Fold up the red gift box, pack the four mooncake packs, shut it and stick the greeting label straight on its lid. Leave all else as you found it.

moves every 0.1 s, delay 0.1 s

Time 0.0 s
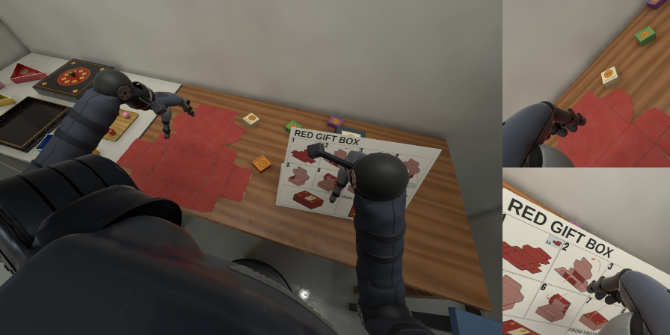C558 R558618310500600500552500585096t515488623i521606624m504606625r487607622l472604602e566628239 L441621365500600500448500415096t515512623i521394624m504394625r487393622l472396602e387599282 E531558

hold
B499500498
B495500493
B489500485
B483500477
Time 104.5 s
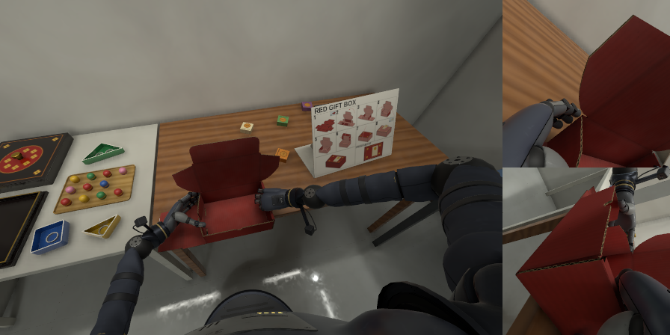C551 R512673341480583552403490479004t516535623i523553625m504555625r488556621l473559608e603583304 L457663331596514523525485404096t516525615i521382617m504381618r487381614l472384593e425635219 E491552

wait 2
Lt500501500
hold
Lt501501500
hold
R500499499
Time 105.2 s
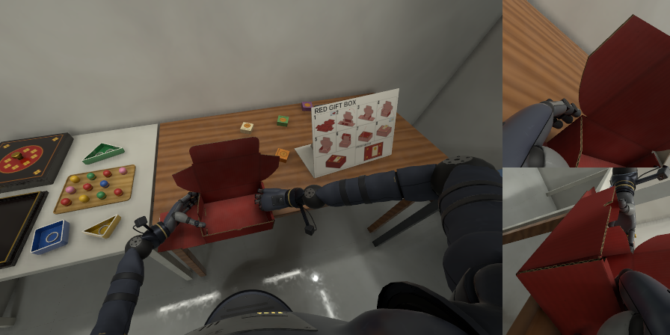C551 R512673340480583551403490478004t515535624i520553625m504554625r488556621l472559608e603583305 L457663331596514523525485404096t517527615i521382617m504381618r487381614l472384593e425635219 E491552

R500498498 Lt499499501
Lt498498501
Lt498498501
Lt498498500
hold
R500501500t503528487r500496499
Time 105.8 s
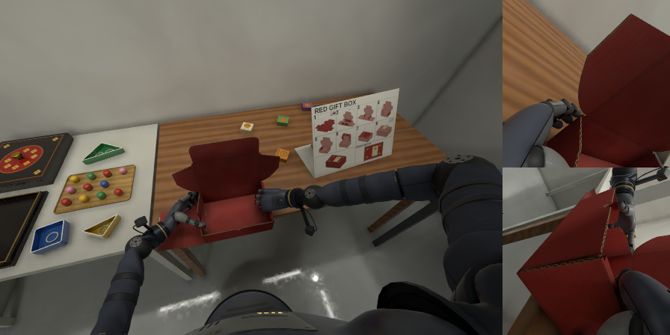C551 R512673340480583551403490478004t515535624i520553625m504554625r488556621l472559608e603583305 L457663331596514523525485404096t516525616i521382617m504381618r487381614l472384593e425635219 E491552

R501504499t503526488i499485493r500497499
R502507498500501500500t503525489m500491495
R503510498t503524490i500486494r501496499l500500501
R503513498500501500500t504523491m501491496 Lt498499501
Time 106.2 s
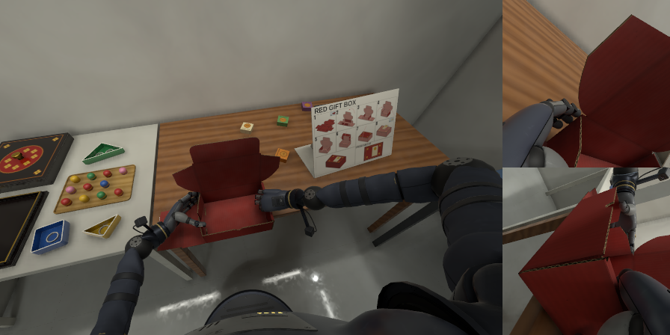C551 R513674340480583552403490479004t514535623i519553625m504555625r487556621l472559608e603584304 L457663331596514523525485404096t516524616i521382617m504381618r487381614l472384593e425636220 E491552

R503516498499501500500
R503519498t504523491i499487494m501493497r500497499l500499500 Lt498500500
R503521498l500498499
R503522499
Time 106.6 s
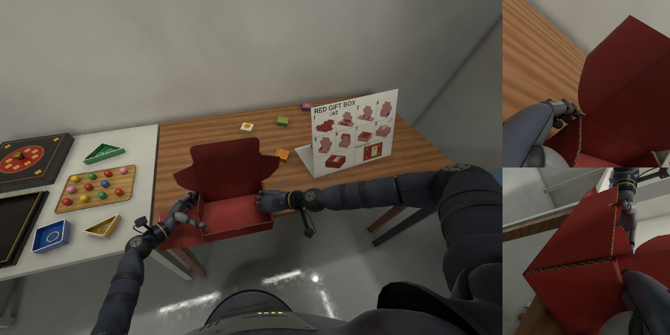C551 R513675341480582553403489480003t511536623i521553625m504555625r487557622l472559609e604587304 L457662331596514523525486404096t515523617i521382617m504381618r487381614l472384593e425636221 E491552

R503522499
Lt498501500
hold
Lt498502499
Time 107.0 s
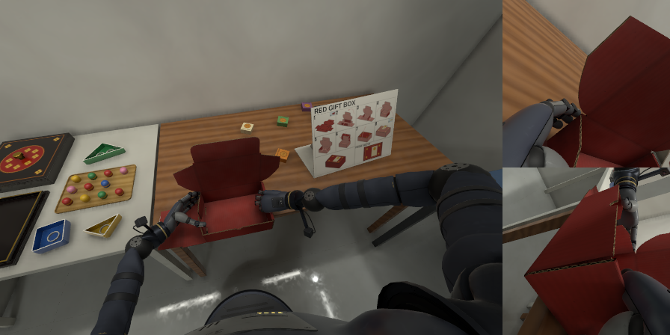C551 R513676341480583552403489481003t510536623i520553625m504555625r487557622l472559609e604587305 L457662332596514523525486404096t515523617i521382617m504381618r487381614l472384593e426636221 E491552

R503519499 Lt499502499
R503514499
R503508499
R502503499
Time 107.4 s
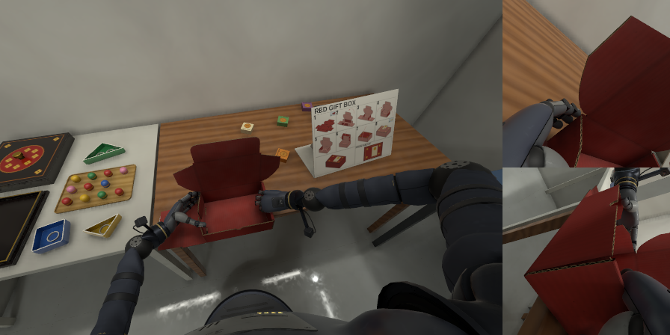C551 R513675341481583552402490481003t510536623i520554625m504555625r487557622l472559609e604586305 L457662331596514523525485404096t515525616i521382617m504381618r487381614l472384593e426636221 E491552

R502499499t505515495i500491497m500494498r501497499l501499500
R502498499t501505499i500497499m500498499r500499500l500499500 Lt498499500
R501498499t499499500i500501500m500501500r500501500l499501500
R500498499t499498500i499502500m500502500r500503500l499503500
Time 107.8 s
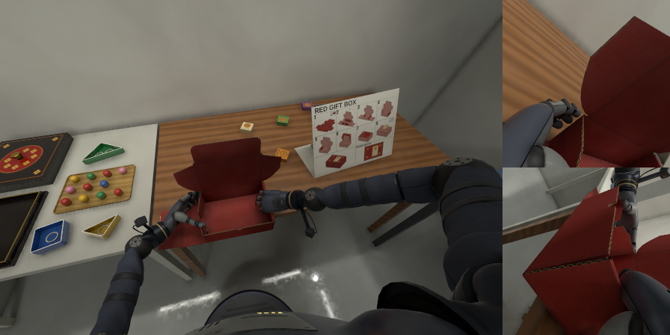C551 R513674339481584552403490480005t511535623i521555625m504556626r487557622l472558609e603584304 L457662331596514523525485404096t515525616i521382617m504381618r487381614l472384593e425635219 E491552

R500498500t499497499i500503499m500504499r500504500 Lt498499500
R500498500t500496500i500505500m500505500r500506500l500506500
R500498500t502489501i500514500m500513500r500508499l500509500
Rt504491501r500509499l500510500
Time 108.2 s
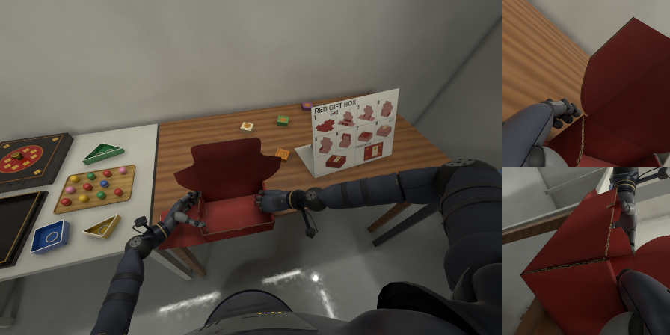C551 R513674339480583552403489480014t510531623i521559625m504561625r487562622l472564609e604584303 L457662331596514523525485404096t515524616i521382617m504381618r487381614l472384593e425635219 E491552

Rt504494501i500509500r500507500l501508500
hold
R500500500
R500499500499500500500t501496500i500504500m500504499r500505500l500504500
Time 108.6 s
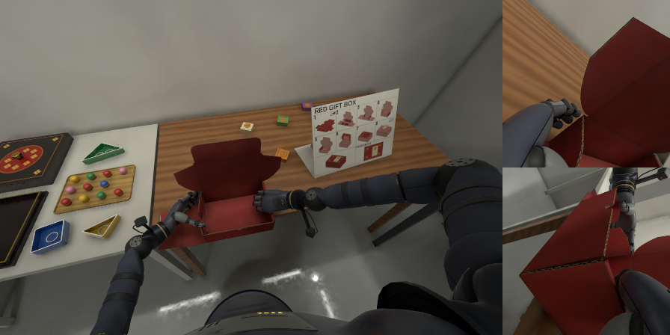C551 R513674339480583552403489480032t514523624i521570625m504571626r487570622l473573609e604584303 L457662331596514523525485404096t515524616i521382617m504381618r487381614l472384593e425635219 E491552

R503496501493501499500m500504500
R504491501487502498500
R500482501484501498500 Lt498499501
R496474499483500497500
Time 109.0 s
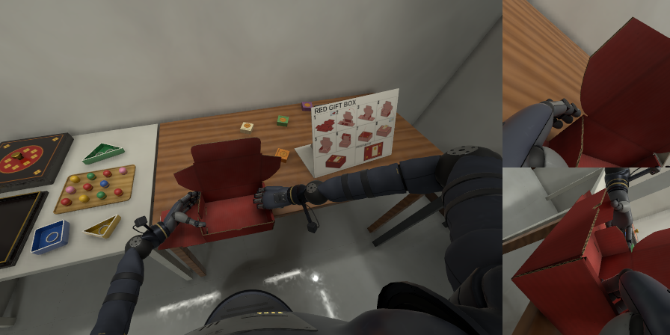C551 R514671339482589541402489483040t515520624i521574625m504574626r487575622l473576609e603578307 L457662331596514523525485404096t515524616i521382617m504381618r487381614l472384593e425635219 E491552

R497470496484500496500
R500470493485500494500 L500500500500500500500t498505498i500495496m500496496r500495496l499496496
R503470489486499492500 L499498500497500499500t498508496i500494495m500494495r500494495l499495495
R500472489487498491500 L498496501495500499500t495507496i500495496
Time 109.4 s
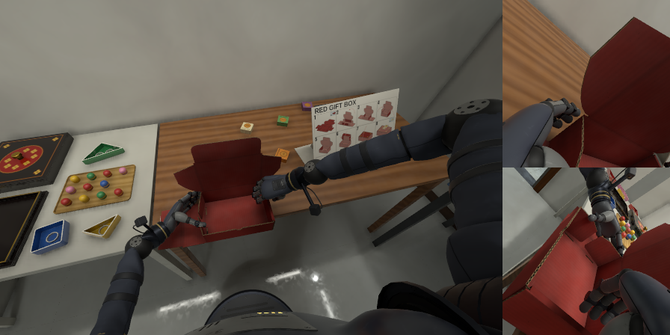C551 R514659336488597519402491485040t515519624i521574625m504574626r487575622l473577609e597559315 L457662331596514523525484405096t515527615i521380615m504379616r487379612l471383592e425635219 E491552

R482483492489498490500 L498495502494500499500t499504497
R464495496492498491500 L497496501494500499500t500500499r500499500
R457502498494498491500 L491496499496500499500t502499500
R460507499495498492500e444497512 L485494495t503494503i500505504m500506504r500504504l501505505
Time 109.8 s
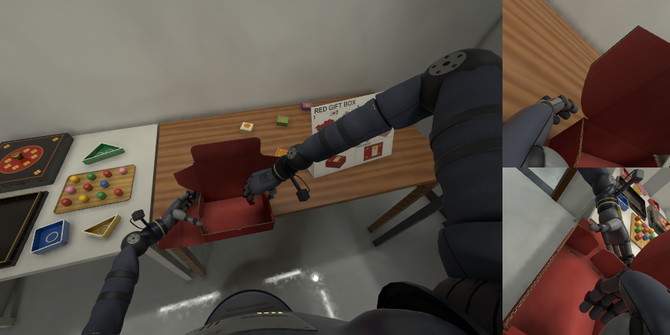C551 R507653333500600506401501483040t515519624i521574625m504574626r487575622l473577609e579543322 L456661331596515522525476406096t512532612i521376612m504375613r487375609l471379589e421634220 E491552

R471520498496499496500 L478486488500500501500t502489507i500512509m500513509r500512509l501511510
R483533497497500499500 L475480485502502503500t501488507i500512509r500513509l501511510
R489540498498500500500 L482483488504505507500i500514508m500512507r500514508l501511509
R491540499499500500500 L489490493506508511500i500516505m500512504r500514504l501509506
